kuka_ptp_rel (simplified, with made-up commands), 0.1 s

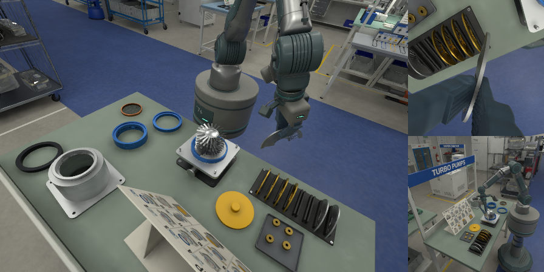R joints -54 21 105 20 61 -105, 256 441 286, -30 10 -95, -51 -86 7, 3. Torso joints 241. Base. Camera 740 572 647, -53 -49 -69, -74 66 10

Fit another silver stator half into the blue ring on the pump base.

PTP_REL {A1 2.29, A2 -1.17, A3 2.15, A4 1.35, A5 -0.04, A6 0.35}
GRIP(0.0)
